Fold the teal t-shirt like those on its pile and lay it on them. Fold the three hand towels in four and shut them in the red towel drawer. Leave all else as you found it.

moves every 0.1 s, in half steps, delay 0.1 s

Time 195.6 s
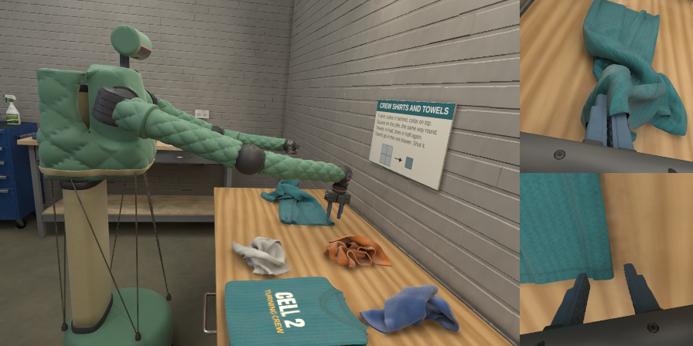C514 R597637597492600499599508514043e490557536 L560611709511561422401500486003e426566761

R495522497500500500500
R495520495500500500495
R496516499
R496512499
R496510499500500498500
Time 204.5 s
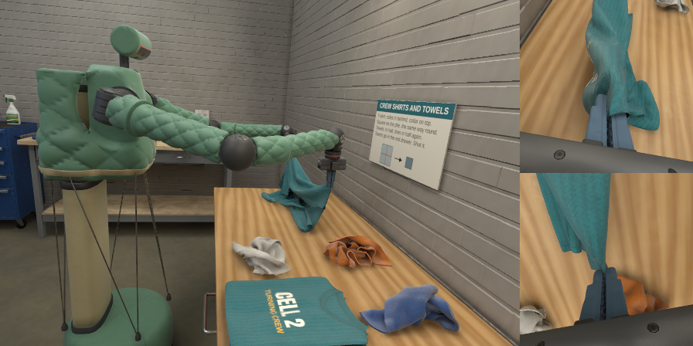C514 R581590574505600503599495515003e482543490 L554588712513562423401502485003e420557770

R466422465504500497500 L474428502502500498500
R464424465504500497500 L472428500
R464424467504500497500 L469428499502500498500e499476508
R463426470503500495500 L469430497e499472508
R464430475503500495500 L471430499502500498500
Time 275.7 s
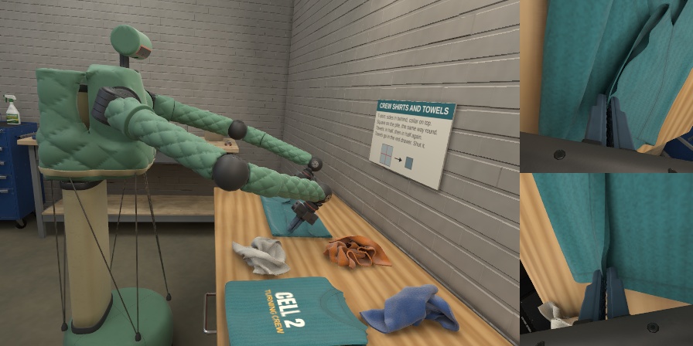C514 R541641562442581492580558512004e477559489 L557639687448585493416447488004e465550712

hold
hold
hold
hold
hold
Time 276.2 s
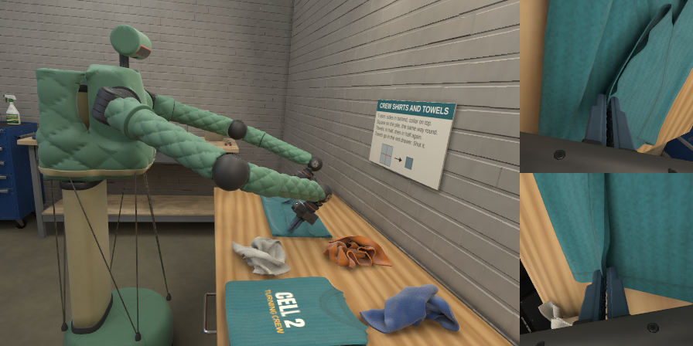C514 R541641562442581492580558512004e477559489 L557638687448585493416448488004e465550712

hold
L494496501
R498496500500500500510 L496496501500500500510
R500496502 L498496500
R502494502500500500524 L500496502500500500525
R505494503 L501494504
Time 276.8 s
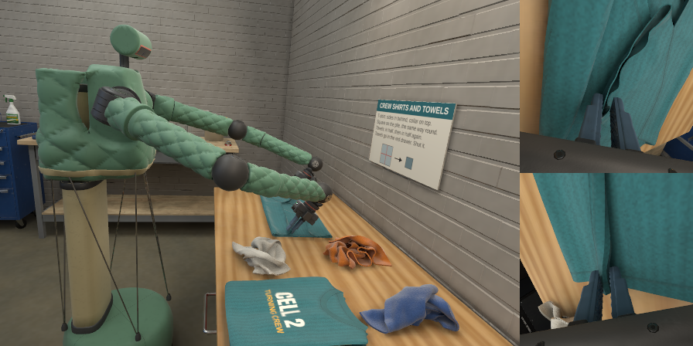C514 R541641562442581492580558512014e477559489 L558638687448585493416447488014e466550712

R507492503 L501492504
R509490503 L504490501
R513486504 L509486503
R515484504 L509482503
R515482504 L507480503500500500500
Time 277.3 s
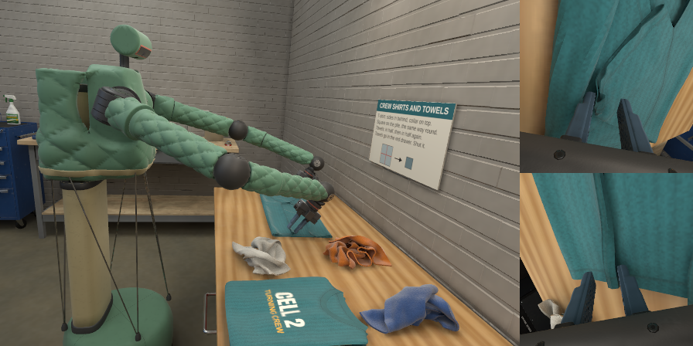C514 R544639562442581492580558512028e478558491 L560637688448585493416447488029e467550708

R511482504 L502480502
R507478503497502496505 L500478502499502496504
R500474502496506488500 L499474504498506490500
R496466503497510484503 L496466503498510486503e503482504
R495460505497510482500 L494460499495512485500e500476514
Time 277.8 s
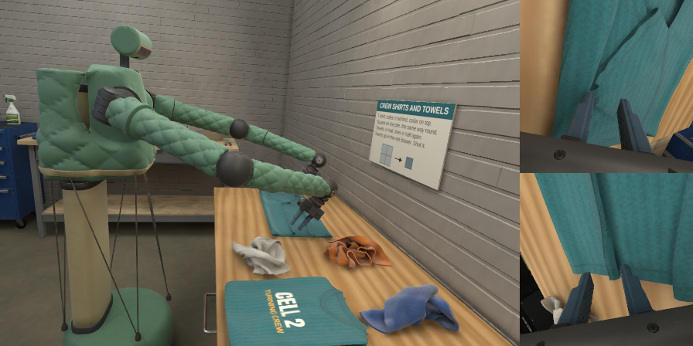C514 R547635562445583492582556510033e479555491 L563632688450586493414450490029e468547708

R495456505497510482500 L495456497495510485500
R493454505497510482500 L493456495495510485500
R492456503497512482504e500478486 L493456493497510484503
R491456506497512482500 L493456493497510484500
R489458506495516485500 L492458491496516486505
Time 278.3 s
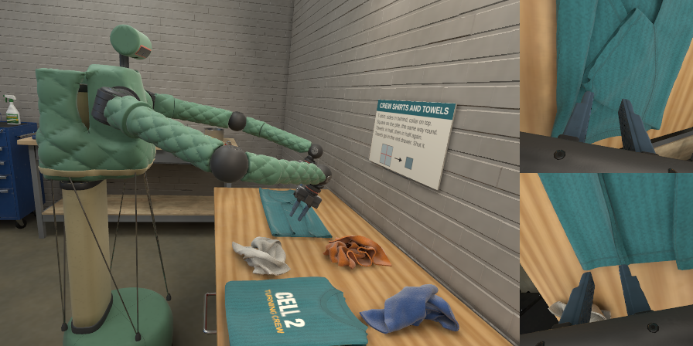C514 R545625563458591494591542500034e476549482 L562622687462592495408462500032e463538723

R483462509495522485500 L491460491496522486500
R479466509495528485503 L488464488496528486500e499484504
R473468510498530486500 L486464486496530486500e501482504
R467466511498530486500 L485464480496532486503
R462466514497530484500 L482466477496530486500
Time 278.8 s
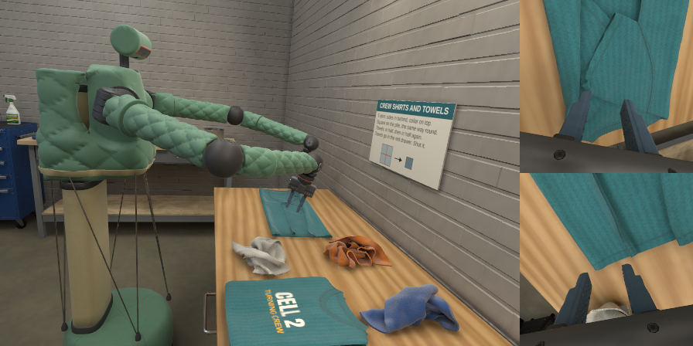C514 R541616565471596498594528480038e472544473 L560613684473596499406474520037e459530733

R458466517495530485500 L481464471496530486500
R452470518496532486500 L479466469496530486500
R446470519496532486504 L476466465496530486503
R442470519498530486500 L474466462496530486500
R438470520498530486505 L473468460496530486500e502490500
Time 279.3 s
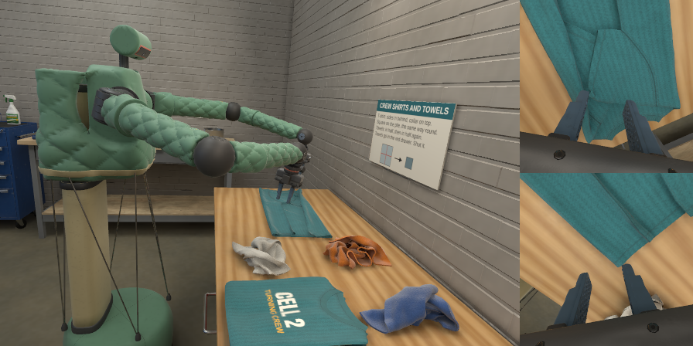C514 R530608569484599501587515453038e467541464 L556604676486599501412487546043e455525740

R434474521496530486500 L473470456496530486500e500488500
R430474521495530485500 L472470454496532486500
R429474522495530485500 L470468454496530486500
R442478519498524488500 L474474462496524490506
R469490511499512496500 L485488482
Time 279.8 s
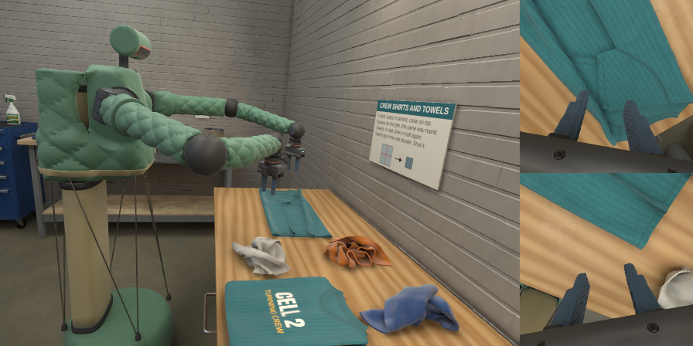C514 R514602574498600501572501431043e462540458 L549597664499600500428499569043e453520744

R490498504500504500505
L500500500500500500497
hold
R498496500500498500497
R496494501
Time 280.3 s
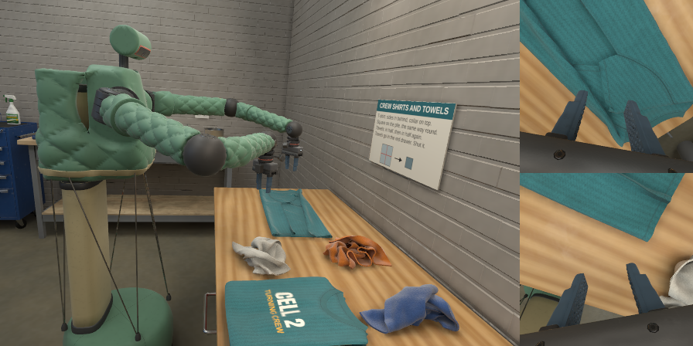C514 R510601575500600500568500427048e462540458 L548596661500600500431500573046e453520744

hold
hold
hold
R498498502
hold
R497496505 L497496505
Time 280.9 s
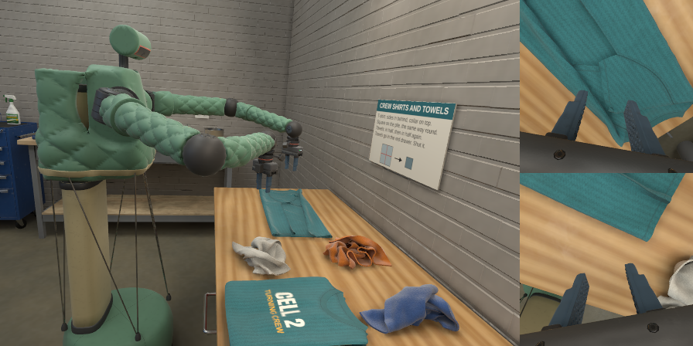C514 R510601575500600501569500428045e462540458 L548596661500600500431500573046e452520744

R497496505
hold
hold
hold
B503497500
B509490500
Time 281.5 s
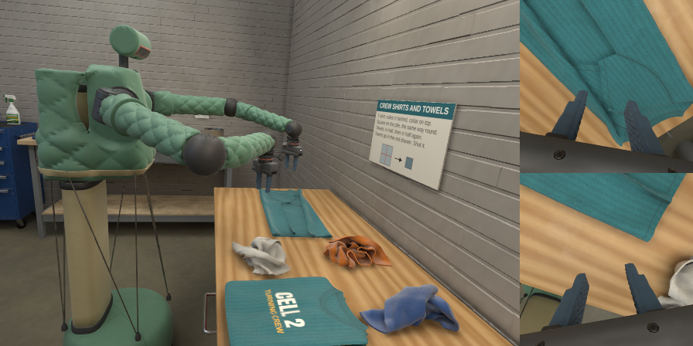C514 R510601575500600501569500428045e462540458 L548595661500600500431500573046e452520744

B515483500
B519477500
B522474500
B523472500
B523473499
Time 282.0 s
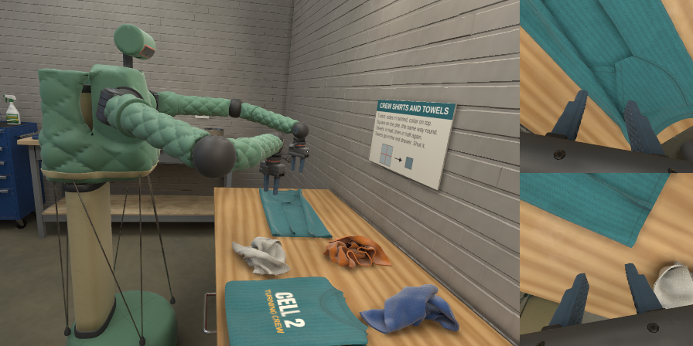C514 R519601568500600500569500428045e471540450 L557596654500600500431500573046e462520736

B521475499
B516481499
B511487500
hold
hold
